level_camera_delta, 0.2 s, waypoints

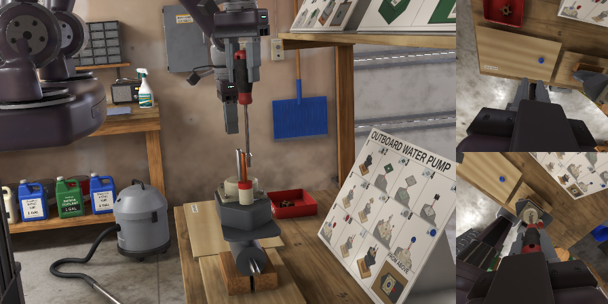R 25 97 1035, -1 100 -1, 84 0 -54, 32. L -8 249 1307, 1 100 0, 14 0 -99, 19. Base. Camera 533, -2 23 97, 100 7 0

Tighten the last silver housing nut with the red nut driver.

R460500520500400501468 L499500499500502500500 B500500500
